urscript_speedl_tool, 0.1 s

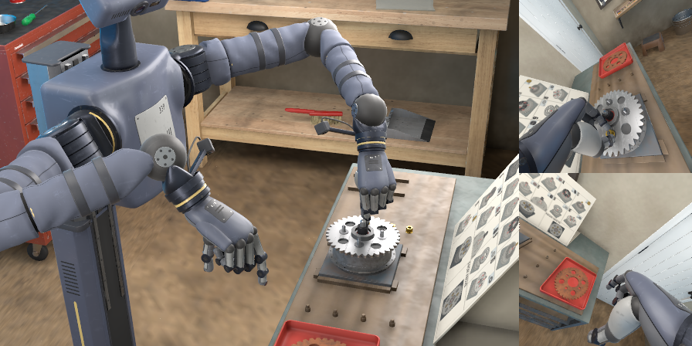R -66 723 1004, 0 100 0, 91 0 -42, 56, tips 15 -1 125, 15 95 126, 6 44 74, -10 40 65, -22 39 59. L 194 856 1371, 0 100 0, -2 0 100, 0, tips 16 -35 124, 16 -58 125, 7 -44 65, -10 -41 57, -22 -41 52. Base. Camera 1826, -2 48 88, 100 4 0

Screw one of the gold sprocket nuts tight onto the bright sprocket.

speedl(in_tool([0.000, 0.000, 0.000, 0.00, 0.00, 0.00]), a=5) # right
rq_move(106) # right
set_thumb([0.000, 0.000, 0.000]) # right
set_index([0.000, 0.000, 0.000]) # right
set_middle([0.000, 0.000, 0.000]) # right
set_ring([0.000, 0.000, 0.000]) # right
set_little([0.000, 0.000, 0.000]) # right
speedl(in_tool([-0.004, 0.000, 0.006, 0.03, 0.01, 1.82]), a=5) # left
rq_move(255) # left
set_thumb([0.000, 0.000, 0.000]) # left
set_index([0.000, 0.000, 0.000]) # left
set_middle([0.000, 0.000, 0.000]) # left
set_ring([0.000, 0.000, 0.000]) # left
set_little([0.000, 0.000, 0.000]) # left
set_base([0.000, 0.000, 0.00])
